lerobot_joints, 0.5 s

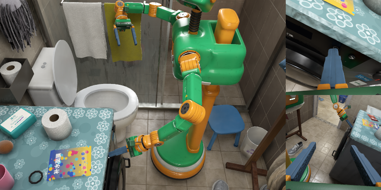R joints 78 52 -67 72 -36 93 -90, 359 -102 1010, -25 88 -41, 93 34 16, 80. L joints 158 90 148 93 105 23 -162, 396 425 795, 85 5 -52, 32 -84 44, 0. Torso joints 738. Camera 241 937 1751, 2 -67 -74, -100 -4 0
{"right_j1.pos": 77.6, "right_j2.pos": 52.2, "right_j3.pos": -66.8, "right_j4.pos": 72.1, "right_j5.pos": -35.6, "right_j6.pos": 92.6, "right_j7.pos": -90.2, "right_grip.pos": 100, "left_j1.pos": 158.1, "left_j2.pos": 89.6, "left_j3.pos": 147.6, "left_j4.pos": 93.3, "left_j5.pos": 105.2, "left_j6.pos": 23.4, "left_j7.pos": -162.1, "left_grip.pos": 0, "t1.pos": 737.9}

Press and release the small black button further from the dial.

{"right_j1.pos": 77.6, "right_j2.pos": 52.2, "right_j3.pos": -66.8, "right_j4.pos": 72.2, "right_j5.pos": -35.5, "right_j6.pos": 92.6, "right_j7.pos": -90.2, "right_grip.pos": 100, "left_j1.pos": 154.2, "left_j2.pos": 84.6, "left_j3.pos": 142.3, "left_j4.pos": 96.6, "left_j5.pos": 105.0, "left_j6.pos": 33.6, "left_j7.pos": -157.3, "left_grip.pos": 0, "t1.pos": 738.0}
